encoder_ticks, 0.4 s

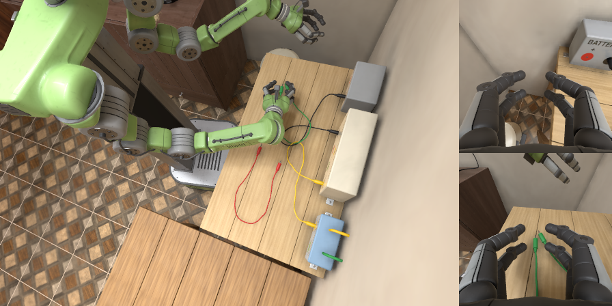R joints -11 -9 43 69 91 -102 49, 486 103 928, 4 88 -47, 100 -4 0, 32, tips 18 -24 147, 18 24 146, -18 24 146, -18 -24 146. L joints 23 -28 62 76 42 -70 84, 603 331 958, 82 -1 -57, -1 -100 0, 32, tips 18 23 146, 18 -24 146, -18 -24 147, -18 24 147. Torso joints 712. Base. Camera 558 -413 1847, -23 25 -94, 97 16 -20
1921,1945,2539,2831,3088,890,2610,32,18,-24,147,18,24,146,-18,24,146,-18,-24,146,2310,1728,2755,2917,2521,1250,3003,32,18,23,146,18,-24,146,-18,-24,147,-18,24,147,712,0,0,2048

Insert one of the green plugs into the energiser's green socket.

1920,1947,2532,2827,3083,900,2598,32,18,-24,147,18,24,146,-18,24,146,-18,-24,146,2310,1728,2754,2917,2521,1250,3003,32,18,23,146,18,-24,146,-18,-24,146,-18,24,147,712,0,0,2048
